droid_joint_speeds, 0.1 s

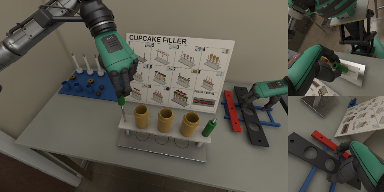R joints 77 48 -82 45 123 -81 -99, 549 -357 850, -1 0 -100, 2 100 0, 64, tips 15 7 125, 24 86 126, 6 86 125, -10 40 66, -22 39 59. L joints 74 48 -53 106 119 -105 -71, 369 137 1055, 0 0 -100, 72 70 0, 14, tips 15 -34 124, 23 -62 125, 7 -63 125, -10 -42 56, -22 -42 51. Torso joints 269. Base. Head 11 43. Camera 124 15 1321, 65 14 -75, 19 -98 -2

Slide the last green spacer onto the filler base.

[0.00, -0.01, 0.00, -0.01, 0.00, 0.00, -0.01, 0.34, 0.000, 0.000, 0.000, 0.000, 0.000, 0.000, 0.000, 0.000, 0.000, 0.000, 0.000, 0.000, 0.000, 0.000, 0.000, -0.07, 0.04, 0.03, -0.03, 0.07, 0.03, -0.08, 1.00, 0.000, 0.000, 0.000, 0.000, 0.000, 0.000, 0.000, 0.000, 0.000, 0.000, 0.000, 0.000, 0.000, 0.000, 0.000, 0.000, 0.000, 0.000, 0.00, 0.00, 0.00]
